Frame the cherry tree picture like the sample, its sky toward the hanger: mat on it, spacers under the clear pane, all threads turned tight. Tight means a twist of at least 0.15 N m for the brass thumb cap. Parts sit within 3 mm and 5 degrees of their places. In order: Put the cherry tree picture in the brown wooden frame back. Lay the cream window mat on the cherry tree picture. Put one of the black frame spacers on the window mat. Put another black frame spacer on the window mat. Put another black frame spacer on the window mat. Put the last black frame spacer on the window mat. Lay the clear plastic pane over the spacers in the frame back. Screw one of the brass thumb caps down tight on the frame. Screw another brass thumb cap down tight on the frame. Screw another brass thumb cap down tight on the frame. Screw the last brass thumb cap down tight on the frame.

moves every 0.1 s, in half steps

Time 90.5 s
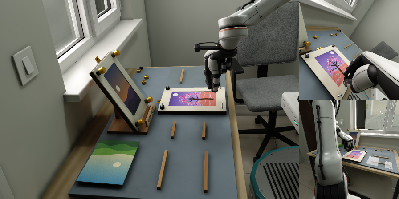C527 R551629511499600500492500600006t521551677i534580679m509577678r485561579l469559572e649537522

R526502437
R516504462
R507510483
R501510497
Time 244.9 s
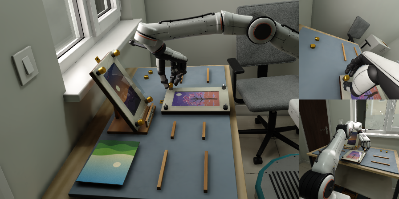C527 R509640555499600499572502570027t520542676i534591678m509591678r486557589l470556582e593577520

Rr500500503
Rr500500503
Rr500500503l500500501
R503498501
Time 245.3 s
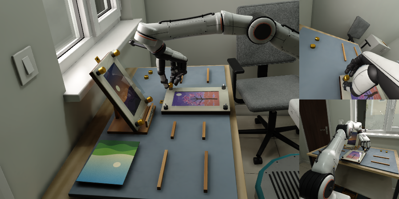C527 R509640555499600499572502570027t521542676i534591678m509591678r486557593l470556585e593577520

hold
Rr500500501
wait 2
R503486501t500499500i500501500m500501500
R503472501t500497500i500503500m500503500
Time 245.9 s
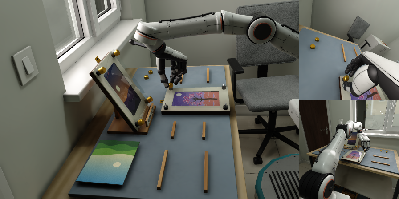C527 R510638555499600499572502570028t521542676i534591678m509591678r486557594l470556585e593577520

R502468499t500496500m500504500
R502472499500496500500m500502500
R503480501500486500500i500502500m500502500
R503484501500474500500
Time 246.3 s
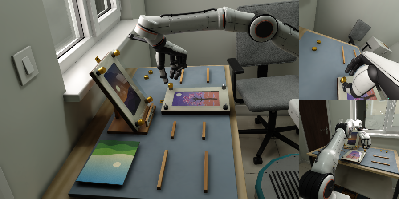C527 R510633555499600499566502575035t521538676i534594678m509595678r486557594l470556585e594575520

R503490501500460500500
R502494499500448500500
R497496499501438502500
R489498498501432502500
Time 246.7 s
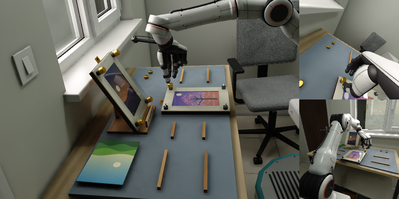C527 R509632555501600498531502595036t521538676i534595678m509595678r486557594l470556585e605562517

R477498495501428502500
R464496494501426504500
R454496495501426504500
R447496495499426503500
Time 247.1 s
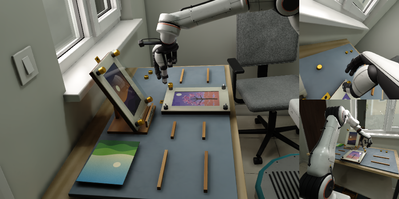C527 R500632554502600498476502597036t521538676i534595678m509595678r486557594l470556585e614553517

R446496496499426503500
R447496495499426504500
R447496495500428506500
R447496495499430504500
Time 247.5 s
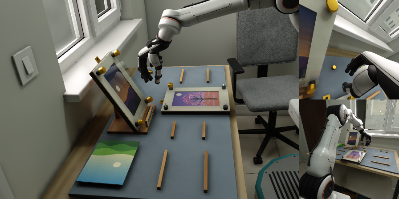C527 R488632553503600499428503570036t521538676i534595678m509595678r486557594l470556585e616552520

R450496497499432504500
R454498497498438505500
R457496498498442505500
R455496499498442505500
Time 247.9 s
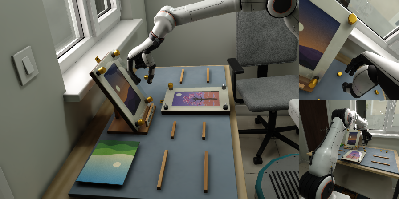C527 R478632551503600500405503530036t521538676i534595678m509595678r486557594l470556585e612556525

R456496497498442505500
R463500498497448503500
R470504498499458503500
R481510500499474503500
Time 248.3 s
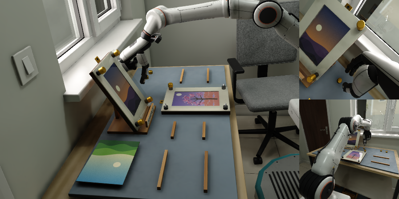C527 R470633551503600501400503495036t521538676i534595678m509595678r486557594l470556585e603566531

R493514498
R500512500
hold
hold
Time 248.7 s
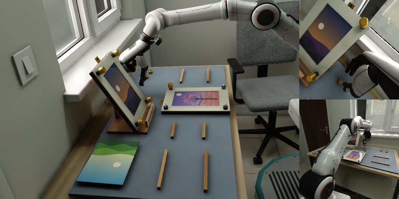C527 R470635551502600501400502493036t521538676i534595678m509595678r486557594l470556585e602568532

hold
R503518497
R506538494
R506544492
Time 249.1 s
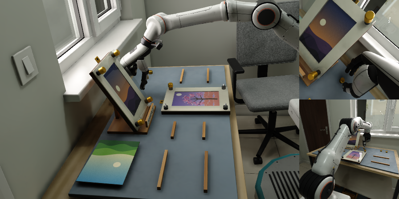C527 R470641550502600500400502493036t521538676i534595678m509595678r486557594l470556585e602568531

R506536492
R504532494
R502526499
R502520499
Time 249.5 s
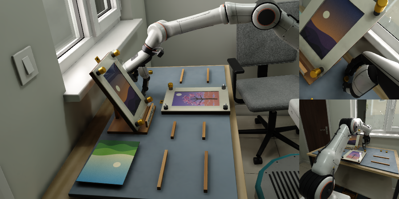C527 R471647549502600500400502493036t521538676i534595678m509595678r486557594l470556585e602568531

R502514499
R502506499
hold
hold
Rt501502500i500496500m500497500
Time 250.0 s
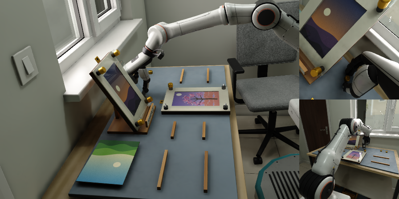C527 R471649549502600500400502493035t521538676i534595678m509595678r486557594l470556585e602568531

Rt501504500i500494500m500495500
Rm500495500
Rt500504501i500494500m500495500
Ri500494500m500495500
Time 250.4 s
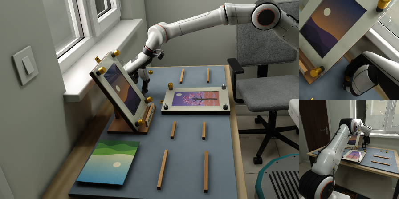C527 R471649549502600500400502493025t522543677i534589679m509589678r486557594l470556585e602568531

Rt500504500i500493500m500495500
Rt500506500i499493500m500495500
Rt500506500i499493500m500495500
Rt500501500i500492499m500495500
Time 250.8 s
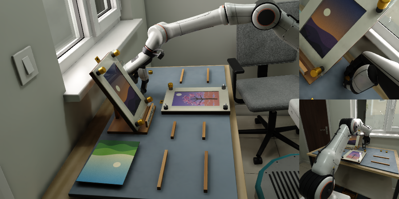C527 R471649549502600500400502493015t521546678i534582679m509584679r486557594l470556585e602568531

Rt500504498i500496498m500498499
Rt501511497i499495498m500497498r500500497l501500497
Rt502518495i498494498m500495497r500500496
Rt502518495i498493498m500494497r500500496l501501496
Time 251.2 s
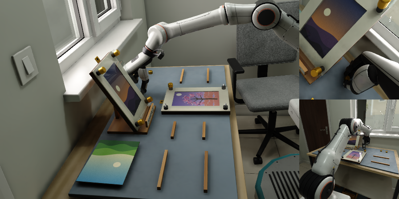C527 R471649549502600500400502493013t522548677i534581679m509583678r486557591l470556582e602568531

Ri498491497m500493497r500500496l501501496
Rr500500496
Rr500501496l501501497
Rr500501496l500501497
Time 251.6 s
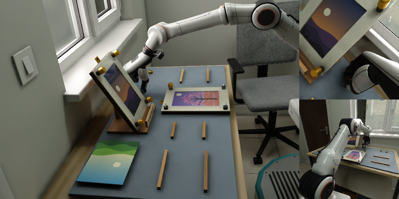C527 R471649549502600500400502493013t522548677i534581679m509583678r486558586l470557578e602568531

hold
R502486499r500501496l500501497
R502468499
R502436499r499501497l500501497
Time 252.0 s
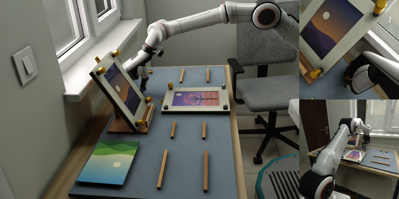C527 R471645549502600500400502493013t522548677i534581679m509583678r486559582l470558574e602567531

R504414501500498500500r499501497
R520414503500486500500
R538432505499472498500r500502499
R560460508499458498500
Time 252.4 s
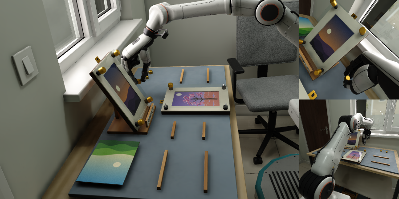C527 R476628550502600501402502479013t522548677i534581679m509583678r486560580l469559573e605564532

R576484511499444498500
R581498501497434499500
R576500481497428499500
R562502454499424498500
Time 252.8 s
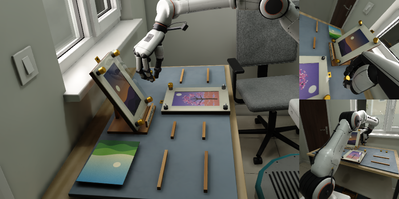C527 R492628548500600502425501434013t522548677i534581679m509583678r486560580l469559573e611560536

R543500425499420496500
R528500405498422494500
R522502396498422494500
R522500396499424496500
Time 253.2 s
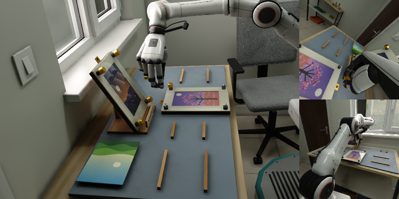C527 R498627528499600503474502404013t522548677i534581679m509583678r486560580l469559573e603566533

R522502401499428496500
R519502417499438496500
R513506442498458494500
R509508467498476494500
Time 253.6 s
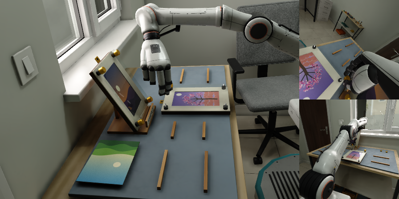C527 R501628513499600502513502401013t522548677i534581679m509583678r486560580l469559573e593578527

R507514485499490496500
R505514496
hold
hold
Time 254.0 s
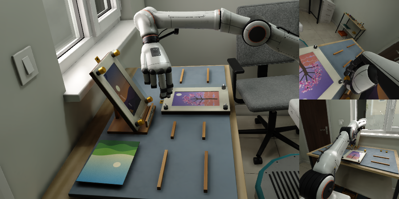C527 R501630512500600502516502401013t522548677i534581679m509583678r486560580l469559573e592581526

hold
R504514501
R504530501
R505534502
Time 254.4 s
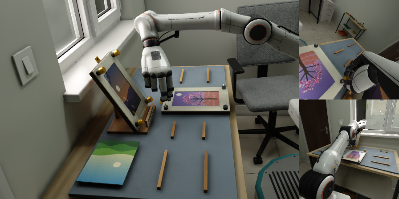C527 R501634512500600502516502401013t522548677i534581679m509583678r486560580l469559573e593579526

R505530502
R504520501
R502514499
R503510501
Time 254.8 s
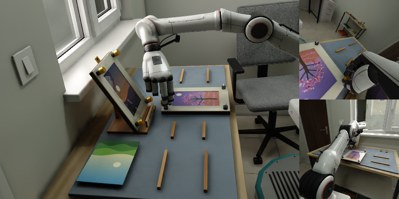C527 R502638512500600502516502401013t522548677i534581679m509583678r486560580l469559573e594578526

R503514501
R501514502
hold
R501510502
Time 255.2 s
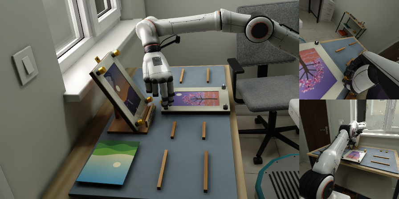C527 R502639511500600502516502401012t522549676i534581679m509583678r486560580l469559573e594578526

hold
hold
R501502504
R501496504
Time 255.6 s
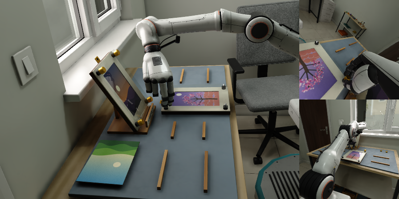C527 R502639512500600502516502401012t522548677i534581679m509583678r486560580l469559573e594578526

R501498504
R501498502
R501504502
R501508502
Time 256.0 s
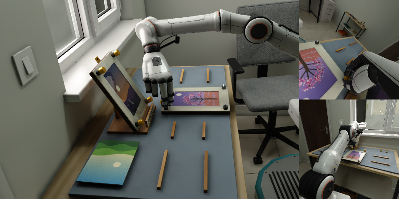C527 R502640512500600502516502401012t522548677i534581679m509583678r486560580l469559573e593578526

hold
hold
R503504501500522500500
R503502501500546500500
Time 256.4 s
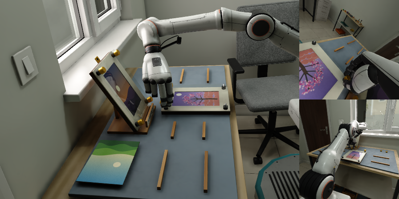C527 R502640512501600502504502400012t522548677i534581679m509583677r486560580l469559573e595576526

R503500501501560502500
R503500501501568502500
R503500501501576502500
R503500501499584503500
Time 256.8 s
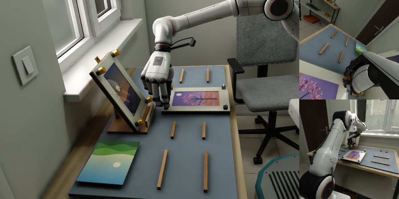C527 R501640512503600501453503412012t522548677i534580679m509583677r486560580l469559573e609559525

R504500501499584504500
R504500501501578504500
R502500499501570504500
R502500499501564502500
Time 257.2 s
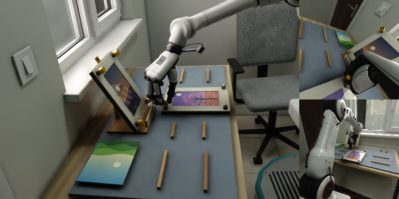C527 R501640512502600500413502451012t522548677i534581679m509583678r486560580l469559573e624547520

R504500499503558501500
R504500501503552501500
R504500499503548501500
R504500499503544501500
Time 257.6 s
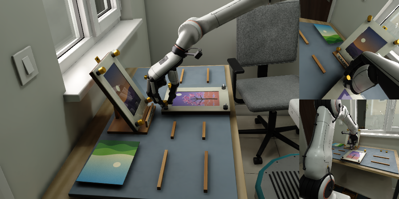C527 R501640512502600499401502488012t522548677i534581679m509583678r486560580l469559573e630543516

R504500499503542501500
R504500499502542499500
R502500499502544499500
R504500499502548499500
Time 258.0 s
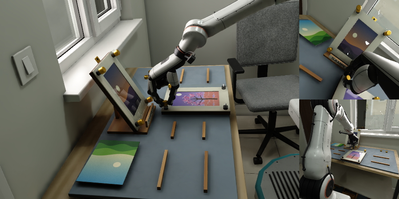C527 R501640512502600499402502521012t522548677i534581679m509583678r486560580l469559573e632542513

R504500499502550499500
R502500499502560499500
R502500499502568499500
R502500499502578499500
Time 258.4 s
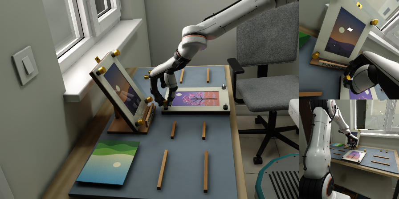C527 R501640512501600498422502563012t522549677i535581679m509583678r486560580l469559573e629544509

R502500499502586499500
R501500497501590497500
R502500499501588497500
R502500499501584497500
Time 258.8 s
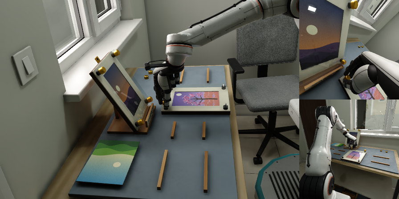C527 R501640512499600498478502597012t522549677i535581679m509583678r486560580l469559573e616553503

R501500497501578497500
R502500499501572496500
R502502499499566496500
R503500501499560498500
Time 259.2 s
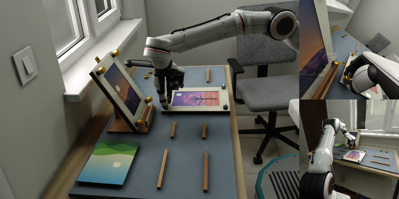C527 R501640512499600498530502596012t522549677i535581679m509583678r486560580l469559573e600568500

R502500499499546498500
R502502499499522498500
hold
hold
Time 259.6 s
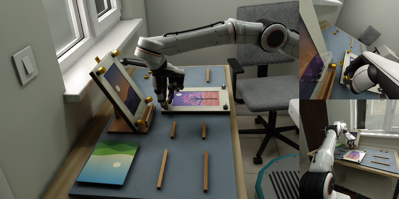C527 R501640512499600499544501590012t522549677i535581679m509583678r486560580l469559573e594578500

hold
Rt501508498i499495499m500496499
Rt499500500i500499500m500499500
Rt500499500i500501500m500501500
Rt500498500i500502500m500502500
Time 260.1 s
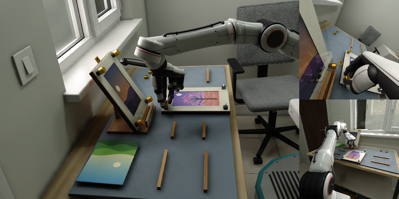C527 R501640512500600499544501590015t522547677i535581679m509584678r486560580l469559573e594578500

Rt500498500i500503500m500502500
R502500499t500498500i500503500m500503500
Rt500495499i500510499m500506499r500499502l500499502
Rt500497500i500512500m500504500r500497509l501497508
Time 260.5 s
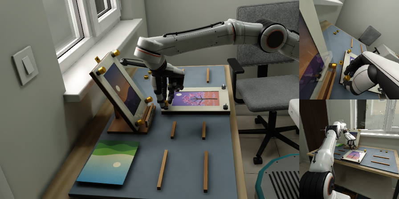C527 R501640512500600499544501590021t522544677i535585678m509588678r486560580l469559573e593578500

Rt499499500i499510499l500499506
Rr500499504l500499503
R503498503500486500500i499502500r500500503l500500502
R503494501500464500500i500497501r500500503
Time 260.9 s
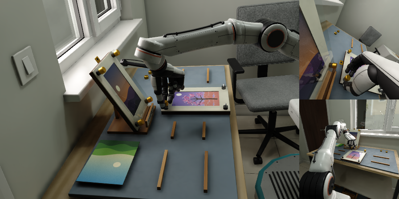C527 R501640512500600499540501592028t521543677i534594677m509590678r486558588l469557579e595576500

R504492499499448503500i500496501l501500502
R504494499499436503500i500496500r500500503l501500502
R502494499501428502500r500500503l500500502
R502494499501424502500l500500502
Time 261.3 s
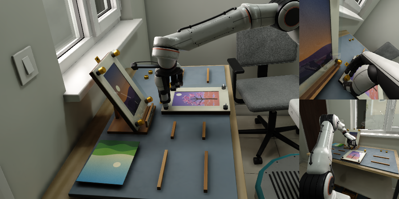C527 R501640512501600498495502600026t521543677i534590678m509590678r486557592l469556582e608560501

R503494501499420503500l500499502
R503494503499414503500l501499501
R503494503499410504500l501499501
R503496501499408504500
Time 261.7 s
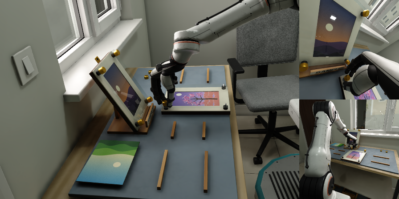C527 R501640512503600499436502577026t521543677i534590678m509590678r486557594l470556584e624547506

R503496501499416503500
R503494501497432503500
R503494503497440503500
R501494504499446503500
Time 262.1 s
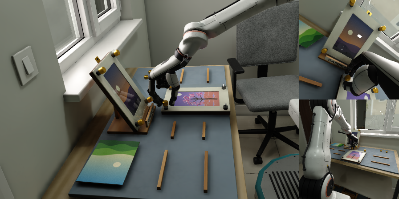C527 R502640511503600500405503531026t521543677i534590678m509590678r486557594l470555584e632543512

R501496504499452503500
R501494504497456503500
R501494504497456503500
R501496504498454501500
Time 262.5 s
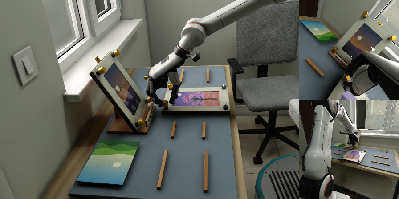C527 R502640512502600501400502496026t521543677i534590678m509590678r486557594l470555584e632542515

R501498502498454501500
R499496503498452501500
R501496502498448501500
R501496502498444501500
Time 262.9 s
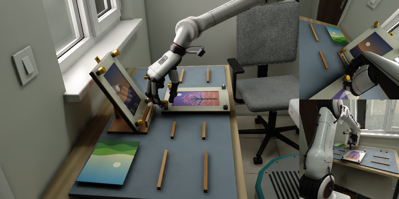C527 R502640512502600502408503460026t521543677i534590678m509590678r486557594l470555584e628545518

R501498502498436501500
R501496502497430499500
R501496502497424499500
R500498500497418499500
